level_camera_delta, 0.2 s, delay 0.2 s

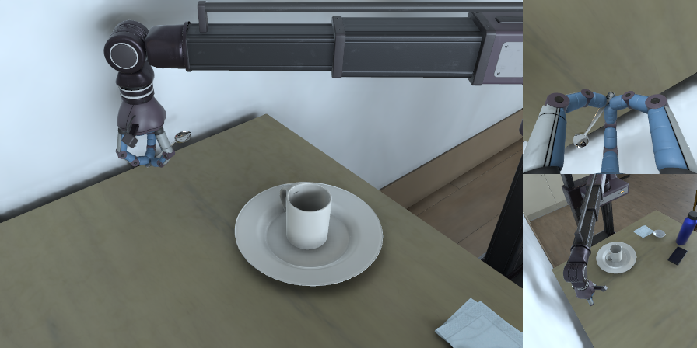R -229 624 831, 0 100 1, -85 0 53, 4, tips 0 -14 134, 7 5 133, -6 4 133. Camera 702, -1 62 78, 100 1 0

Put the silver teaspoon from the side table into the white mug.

R511499493495498505496t500505497i495497497m504497497
